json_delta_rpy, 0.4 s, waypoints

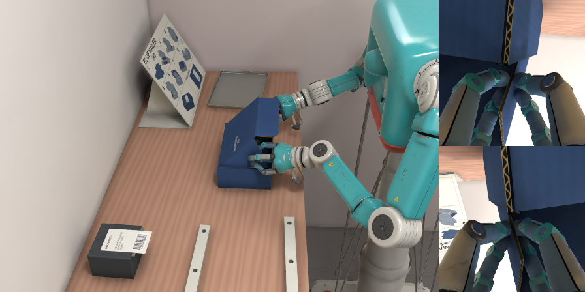R 447 -143 997, 92 24 -30, 7 67 74, 3, tips 0 -8 122, 8 0 123, 0 8 123, -10 0 123. L 452 86 998, 89 -33 -31, -1 67 -74, 11, tips 0 11 123, 13 0 124, 0 -13 123, -12 0 123. Base. Camera 411 1330 1928, 9 -81 -58, -100 -8 -4

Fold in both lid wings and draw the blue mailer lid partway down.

{"right": {"position": {"x": 0.3, "y": 1.0, "z": -2.3}, "rotation": {"roll": -0.2, "pitch": 0.4, "yaw": 0.4}, "grip": 0.00, "thumb": {"thumb_x": 0.0, "thumb_y": 8.4, "thumb_z": -4.6}, "index": {"index_x": -17.0, "index_y": 3.0, "index_z": -11.0}, "middle": {"middle_x": -1.0, "middle_y": -18.0, "middle_z": -11.0}, "ring": {"ring_x": 16.0, "ring_y": 3.0, "ring_z": -9.0}}, "left": {"position": {"x": 1.5, "y": 0.5, "z": -0.2}, "rotation": {"roll": 0.1, "pitch": 0.0, "yaw": 0.0}, "grip": 0.16, "thumb": {"thumb_x": 0.0, "thumb_y": 6.1, "thumb_z": 0.0}, "index": {"index_x": 5.0, "index_y": 0.0, "index_z": 0.1}, "middle": {"middle_x": 0.0, "middle_y": -4.0, "middle_z": 0.0}, "ring": {"ring_x": -5.0, "ring_y": 0.0, "ring_z": 0.0}}}
